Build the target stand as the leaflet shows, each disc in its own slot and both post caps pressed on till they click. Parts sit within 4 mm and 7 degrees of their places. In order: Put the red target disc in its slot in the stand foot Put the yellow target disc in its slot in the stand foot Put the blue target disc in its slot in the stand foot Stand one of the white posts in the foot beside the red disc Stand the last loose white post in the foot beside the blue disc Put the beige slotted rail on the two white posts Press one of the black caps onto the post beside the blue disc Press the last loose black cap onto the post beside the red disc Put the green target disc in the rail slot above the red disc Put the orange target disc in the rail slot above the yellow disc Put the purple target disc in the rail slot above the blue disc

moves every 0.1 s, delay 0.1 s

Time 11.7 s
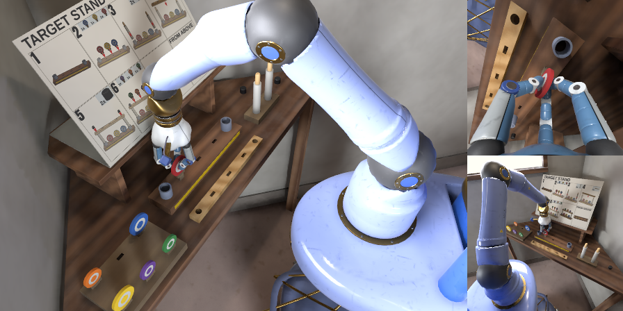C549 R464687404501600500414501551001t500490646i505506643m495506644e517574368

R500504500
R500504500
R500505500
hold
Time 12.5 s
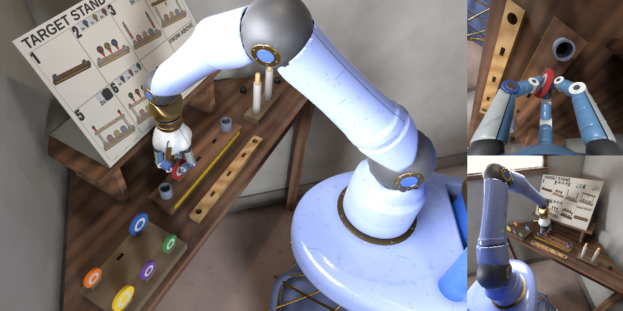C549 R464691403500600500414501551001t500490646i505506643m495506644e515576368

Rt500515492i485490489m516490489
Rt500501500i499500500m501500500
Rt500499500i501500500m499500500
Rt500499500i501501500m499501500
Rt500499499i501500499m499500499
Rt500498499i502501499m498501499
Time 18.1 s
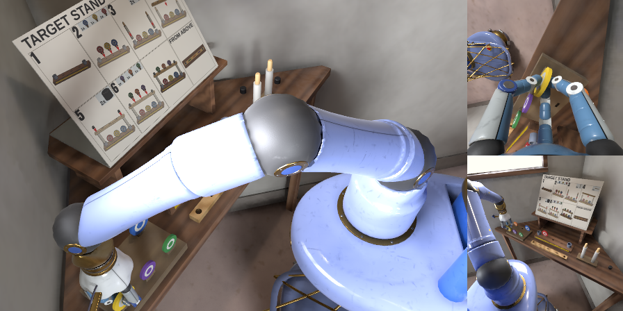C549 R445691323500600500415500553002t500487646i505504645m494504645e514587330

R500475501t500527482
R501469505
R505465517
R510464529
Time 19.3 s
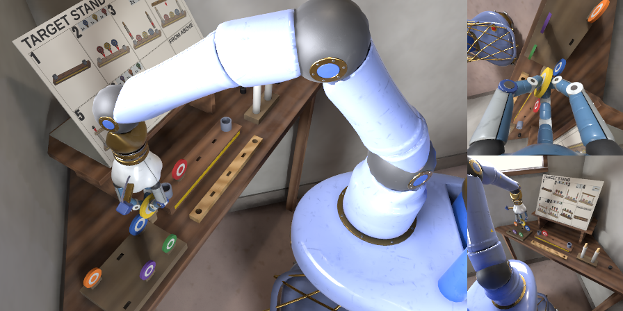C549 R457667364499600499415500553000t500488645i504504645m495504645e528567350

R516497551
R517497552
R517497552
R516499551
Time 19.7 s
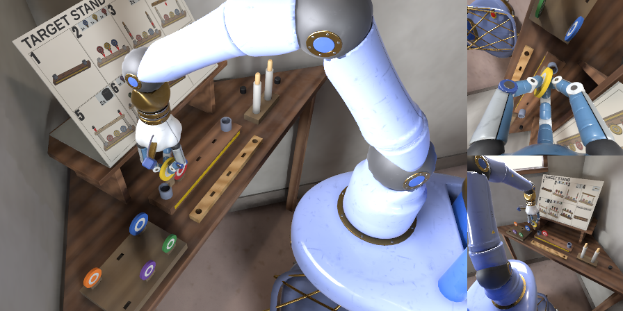C549 R464666387500600500415500553000t500488645i504504645m495504645e530564359

R516502550500500500500
R516508549
R514520544
R511531535
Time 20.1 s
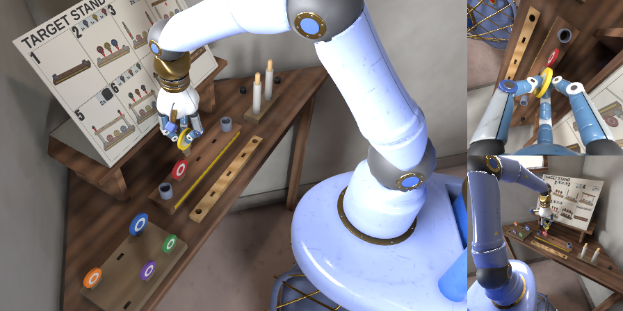C549 R471667409500600499415500553000t500488645i504504645m495504645e528565368

R507532519
R503527507
R500517501
R500508500
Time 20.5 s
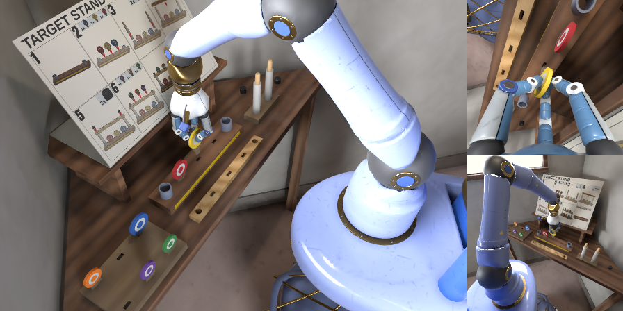C549 R474680420500600499415500553000t500488645i504504645m495504645e522571375

hold
hold
hold
hold
R500500500
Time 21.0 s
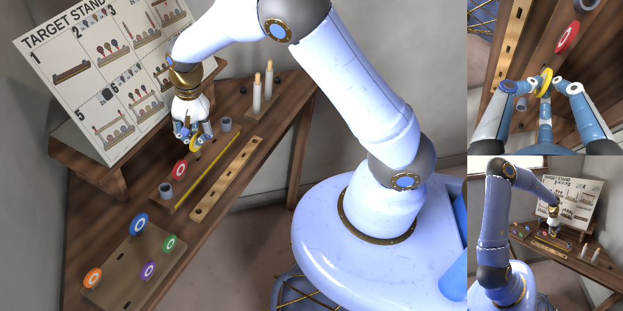C549 R474683420500600500415500553000t500488645i504504645m495504645e521571375

R500502501
R500504501
R500504501
R500505500
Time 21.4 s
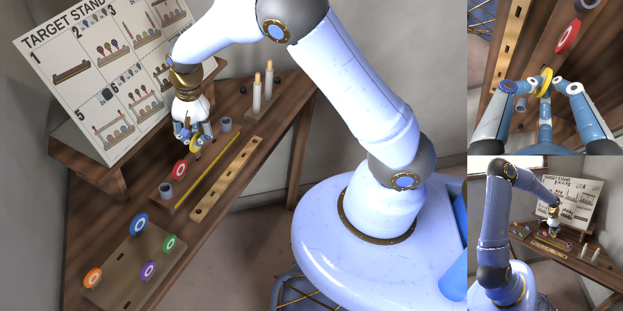C549 R474684420500600500415500553000t500488645i504504645m495504645e521572375

R500505500
R500505500
R500505500
R500506500
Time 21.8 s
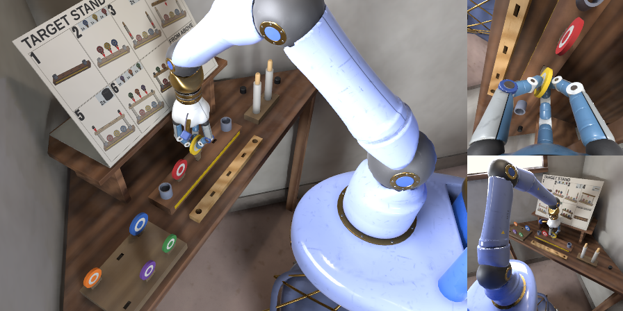C549 R474686420500600500415500553000t500488645i504504645m495504645e519573376

R500505500e496503498
R500505500
R500505500
R500505500
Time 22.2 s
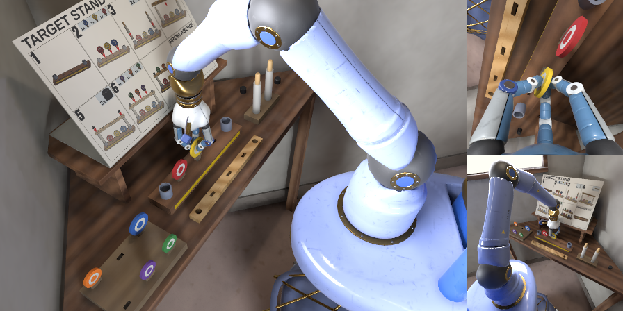C549 R474689420500600500415500553000t500488645i504504645m495504645e518574375

R500505500
hold
hold
hold
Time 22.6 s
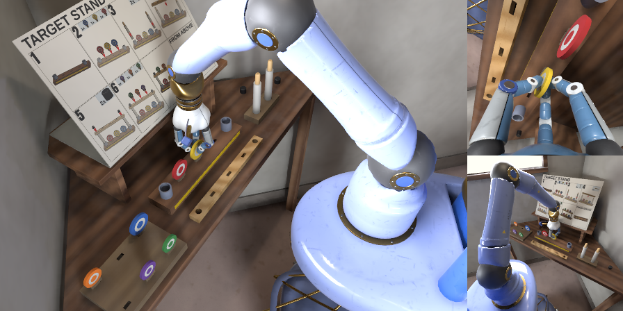C549 R474690420500600500415500553000t500488645i504504645m495504645e517575376

R500500500t500514493i483489487m517490488
Rt500500499i499500500m501500500
Rt500499500i501500500m499500500
Rt500499500i501501500m499501500
Rt500499499i501501499m499500499
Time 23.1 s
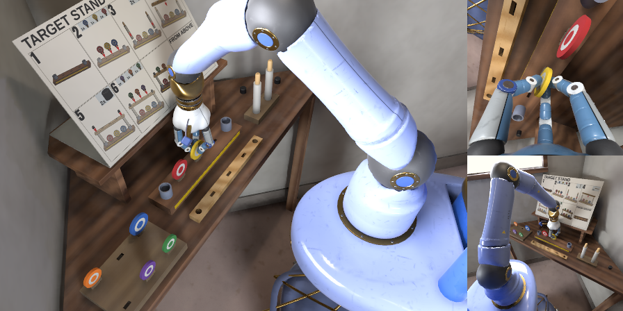C549 R474690420500600500415500553004t500486646i506505646m493505646e517575376

Rt500498499i502501499m498501499
Rt500493500i509505500m492504500
Rt500491501i510504501m492504501
Rt500495501i509504501m492504501
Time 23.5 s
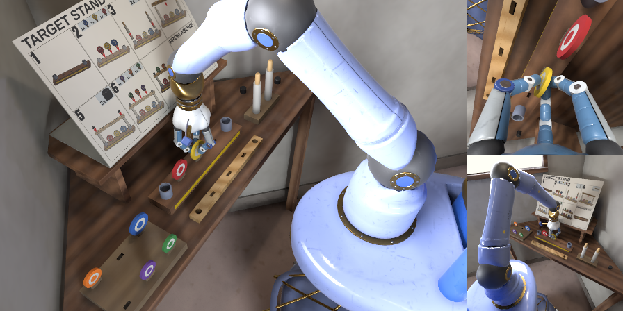C549 R474690420500600500415500553010t500483645i508506645m491506645e517575376

Rt500500501i505502501m495502501
hold
hold
Rt500501500
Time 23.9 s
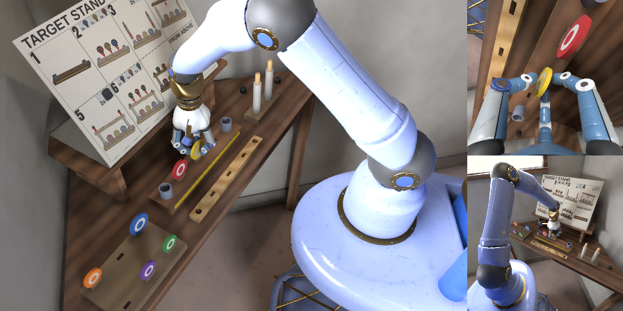C549 R474690420500600500415500553025t500479647i517510646m483510646e517575376

hold
R500493500
R500481500
R499469497
R496459492
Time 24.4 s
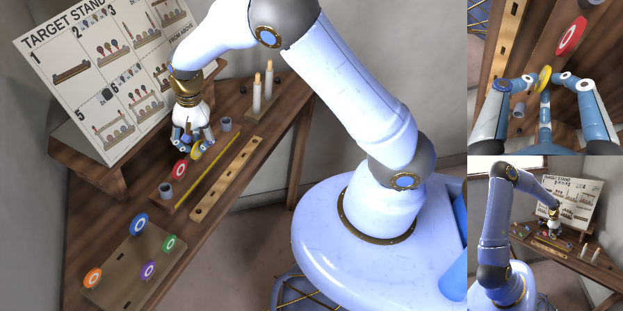C549 R473686420499600500415500553025t500479647i517510646m483510646e519573375

R491462482
R484473469
R478487460
R476498456
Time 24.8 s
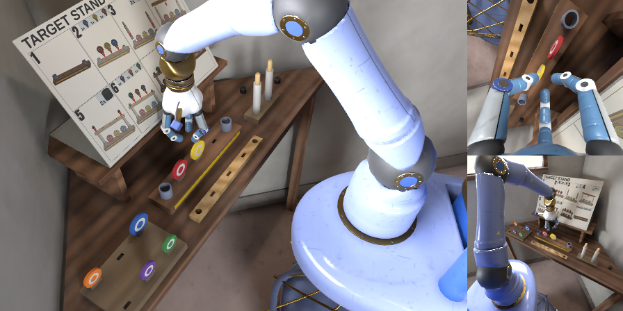C549 R470671412499600500415499553025t500479647i517510646m482510646e525567369

R476505455
R476508455500499500500
R476508455
R476508455e488511478
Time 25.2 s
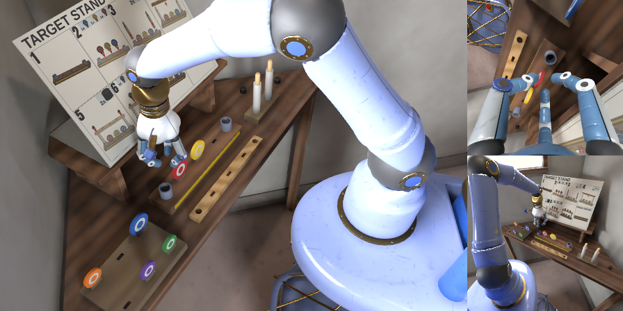C549 R459672392500600500415500553025t500479647i517510646m482510646e523569361

R476509456
R477512457
R481513465
R488515476
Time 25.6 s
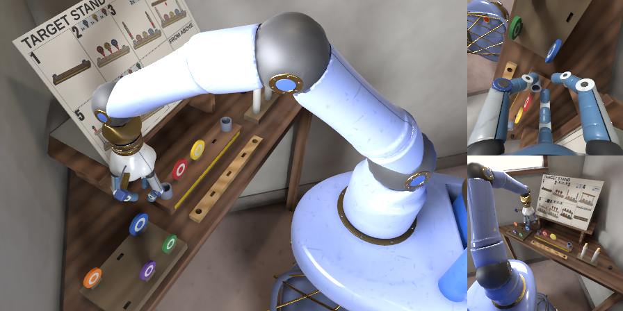C549 R449677372500600500415500553025t500479647i517510646m482510646e517575351

R494512487
R497505495
hold
R500500501500500500500
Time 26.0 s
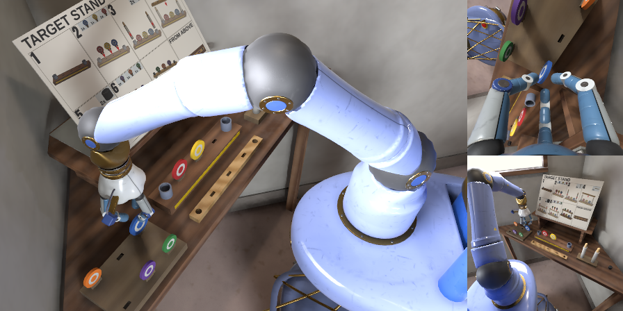C549 R445681364500600500415500553025t500479647i517510646m482510646e514578348

hold
hold
R500509501
R500519501t500503500i498499500m501499500
R500522502t500505500i496497500m503498500
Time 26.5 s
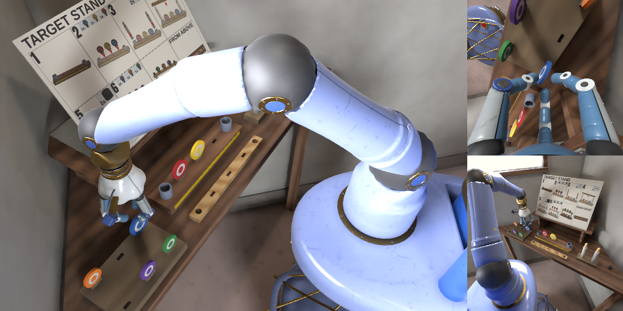C549 R445683365500600500415500553025t500479647i517510646m482510646e513579348

R500519502t500505500
R500511501t500505500i496497500m503498500
Rt500505500i496498500m504498500
Rt500505500i496498500
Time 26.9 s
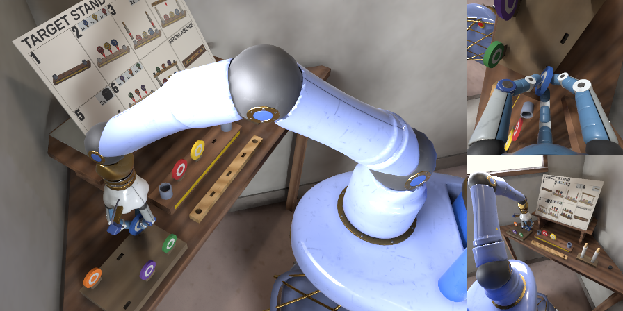C549 R445691365500600500415500552016t500485647i514508647m485508646e510583349

Rt500505500i495498500m504498500
R500500500t500500499i500500499m504498500
Rt500499499i501500499m504497500
Rm504497500
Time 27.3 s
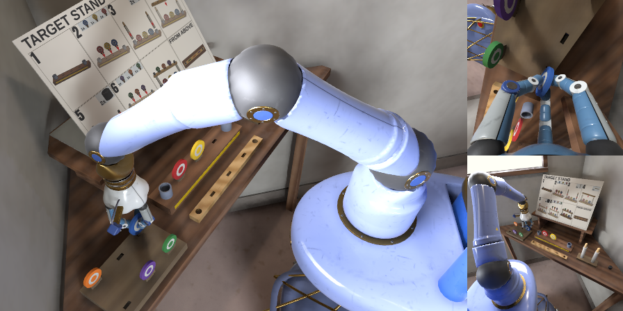C549 R445691365500600500415500553010t500488647i510507647m488508647e510583349

Rt500502499i499498499m501499499
Rt500514494i485491492m513492491
Rt500524486i473484480m525485479
R500498500t500530480i468480471m531480470
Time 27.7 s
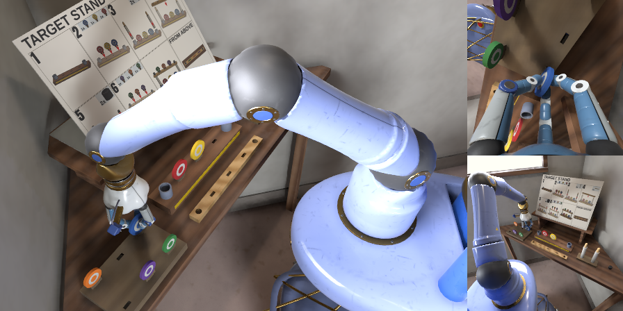C549 R445691365500600500415500553006t500488646i509506645m492506646e510583349

R500492500i473481474m528480473
R500484500t500528480m529481472
R500476500t500527481i472481473
R500469502
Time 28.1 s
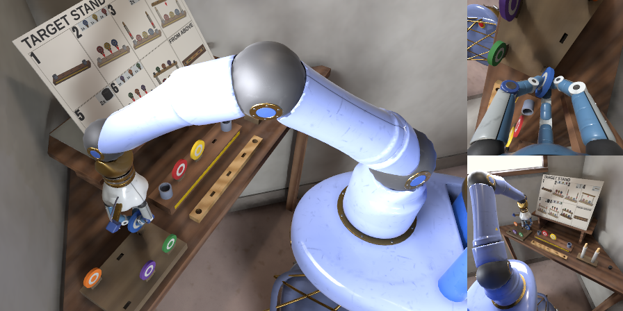C549 R445687365500600500415500553001t500489646i505505644m495505644e512581349

R504462508
R509457516
R516463527
R521473536
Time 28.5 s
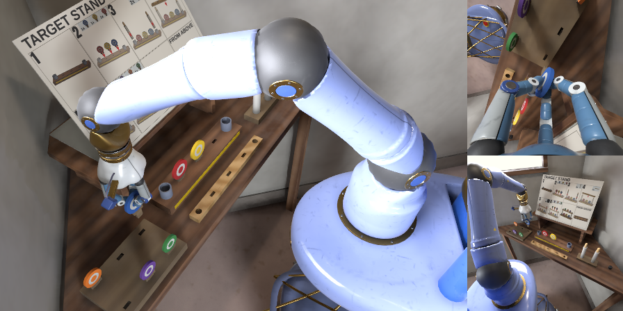C549 R447671369499600500415500552001t500490645i505505644m495505644e519574351

R524485542500499499500
R525494544
R526499546e509493515
R527501546e507495514
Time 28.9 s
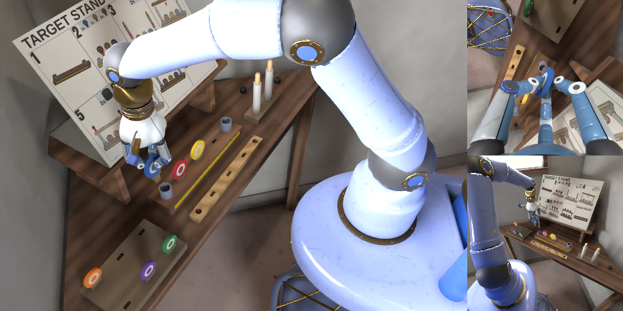C549 R457663387499600500414500552001t500490645i505505644m495505644e526567359

R526501546500499500500e506496516
R526501545
R526501545
R526502545501499499500
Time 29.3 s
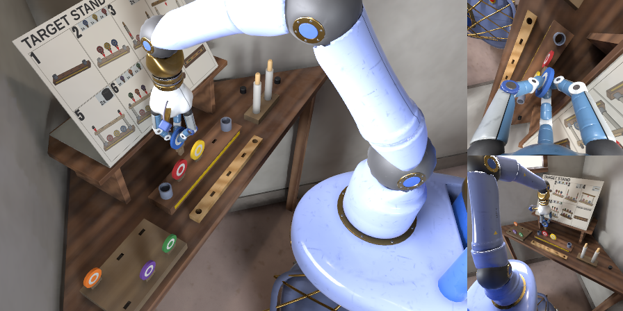C549 R468664408499600499414500551001t500490645i505505644m495505644e528565366

R526506546
R525512544500499500500
R521524537
R516533528
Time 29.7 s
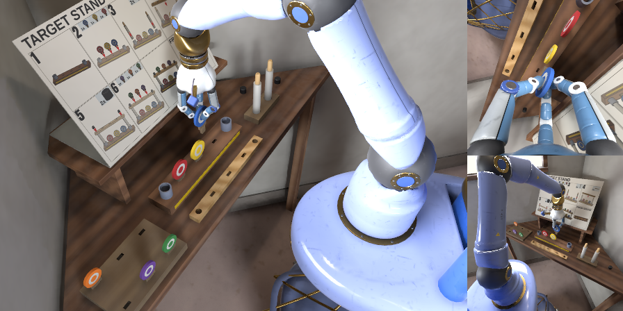C549 R479667428500600499413500550001t500490645i505505644m495505644e528566376

R509533516
R504527506
R501516501
R500507500
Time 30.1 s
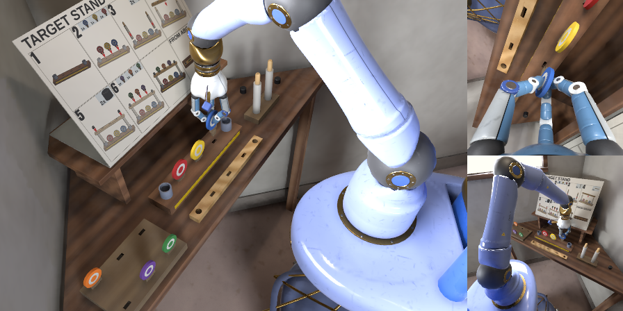C549 R484681436500600499413500549001t500490645i505505644m495505644e523571383

hold
hold
hold
hold
R500500499500501500500
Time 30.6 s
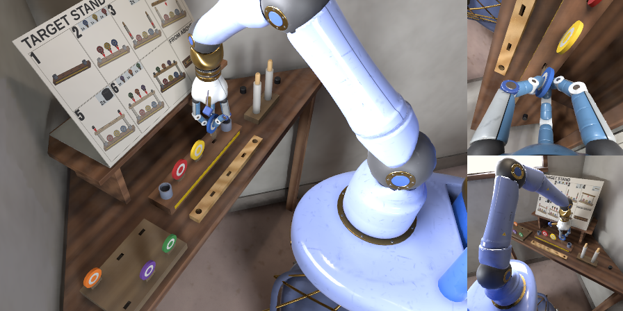C549 R484683436500600500413500549001t500490645i505505644m495505644e522572383

R500501499500502500500
R500501499500503500500
R500502500
R500503500
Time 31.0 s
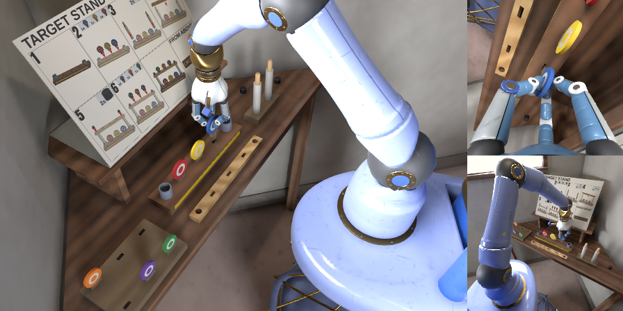C549 R484683436500600500414500552001t500490645i505505644m495505644e522572383

R500505500
R500505500
R500505500
R501505500
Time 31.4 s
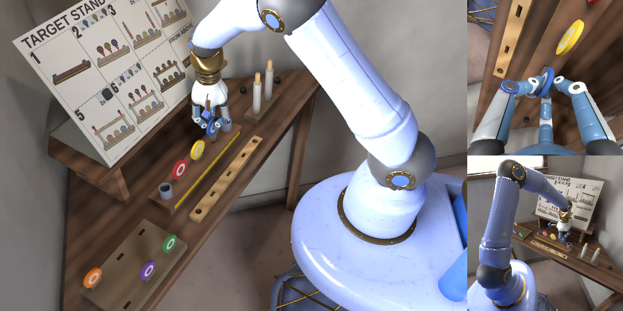C549 R484685436500600500415500552001t500490645i505505644m495505644e521573383

R501505500
R500505500
R499505499
R500506499
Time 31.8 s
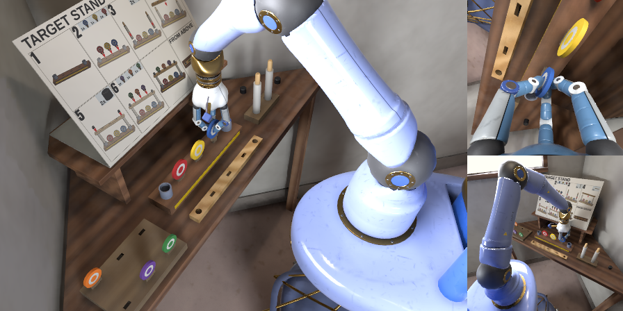C549 R484688436500600500415500552001t500490645i505505644m495505644e520574384

R500506500
R500505500
R500503500
hold
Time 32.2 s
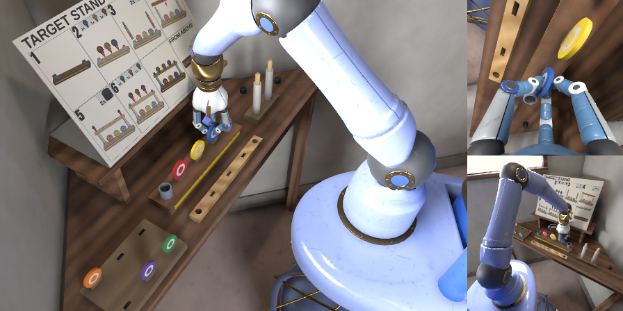C549 R484690436500600500415500552001t500490645i505505644m495505644e519575385

R500500500
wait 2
Rt500515492i484489488m516489488
Rt500499500i499500500m501500500
Ri501500500m499500500
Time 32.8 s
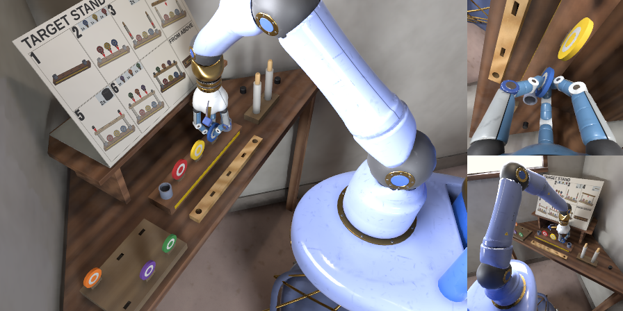C549 R484690436500600500415500552002t500489646i505506644m495506644e519575385

Rt500499500i501501500m499501500
Rt500499499i501501499m499501499
Rt500498499i502501499m498501499
Rt500491500i509504501m491504501
Rt500488500i512505502m488505502
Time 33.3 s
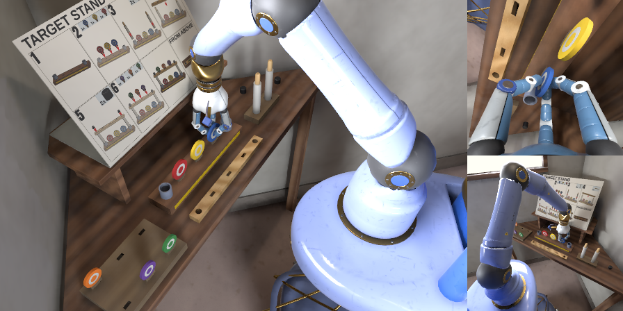C549 R484690436500600500415500552008t500485646i508507644m492507644e519575385

Rt500491501i512504502m488505502
Ri508503501
hold
hold
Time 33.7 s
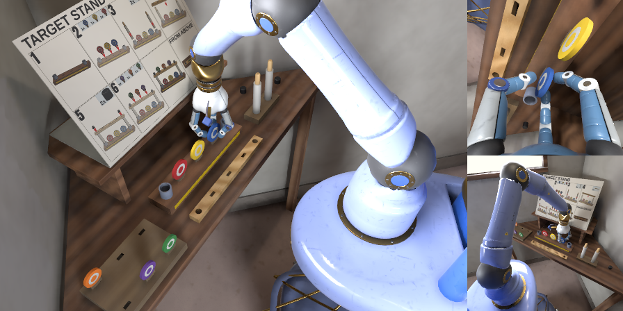C549 R484690436500600500415500552032t500475647i520512646m480513646e519575385

Rm499500500
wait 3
R500494500
R500483500
R501471501
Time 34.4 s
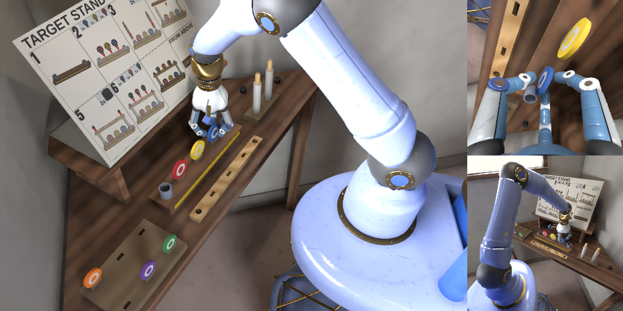C549 R484688436500600500415500552034t500475647i521513646m479513646e520575385

R504461503
R510458509e517486492
R517461517
R524469524
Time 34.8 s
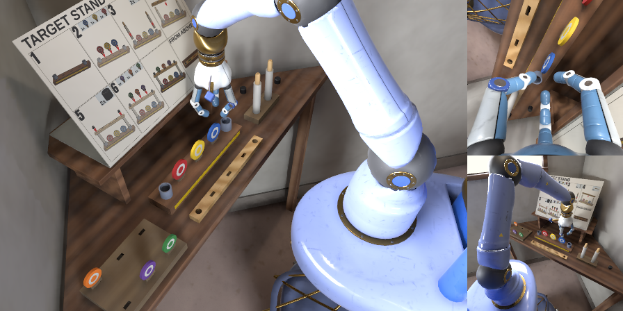C549 R487671439499600500415499552034t500475647i521513646m479513646e527568381

R530477529
R533483532
R534488533
R534492533
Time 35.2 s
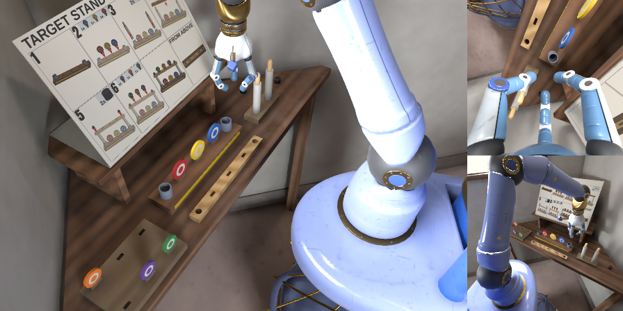C549 R500662452499600500415500552034t500475647i521513646m479513646e533565385

R534497533
R528504527
R517512516
R507512507
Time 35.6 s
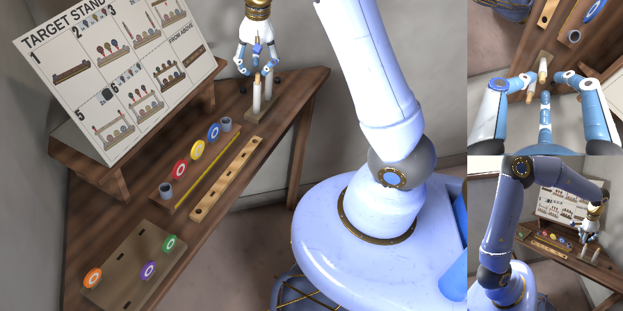C549 R513662465500600500415500552034t500475647i521513646m479513646e536567393

R502507502
hold
hold
hold
R500508501
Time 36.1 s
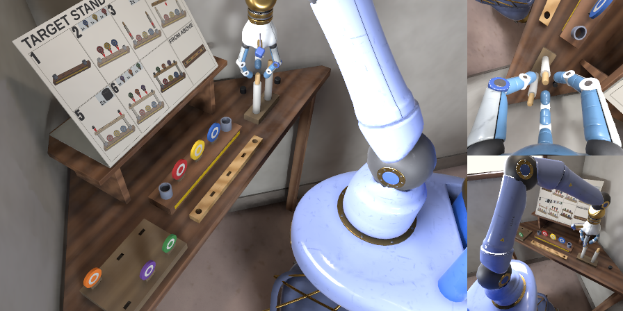C549 R514665466500600500415500552034t500475647i521513646m479513646e535568395

R500518502
R500524502
R500525502t500503500i499499500m502499500
R499523502t500505500i497498500m504498500
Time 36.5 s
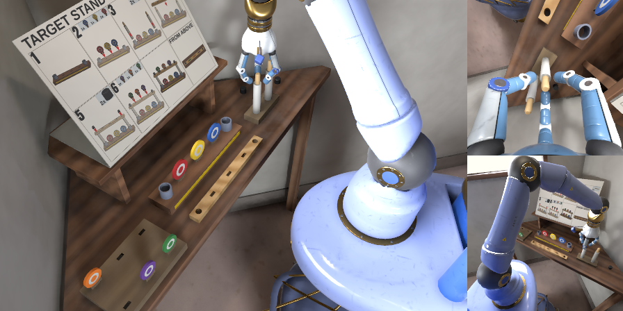C549 R514671467500600500415500552034t500475647i521513646m479513646e533570398

R499519502t500505500
R500511501t500505500i497498500m504497500
Rt500505500i497498500m504497500
Rt500505500i497498500m504497500
